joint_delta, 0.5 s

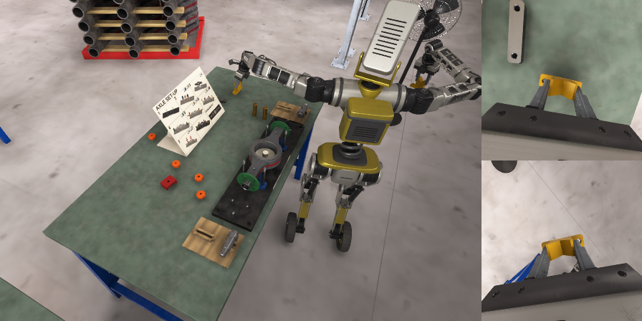R joints 90 65 -78 98 -102 102 74, 466 -384 1044, 13 -20 -97, -69 -73 6, 44. L joints 93 64 -121 48 -85 61 61, 466 652 893, 8 29 -95, 96 -26 0, 44. Torso joints 428. Base. Camera -1114 345 1933, 66 12 -74, 18 -98 1

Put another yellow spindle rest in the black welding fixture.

R497507510481538491292490 L593560489662412570623490 B500500500
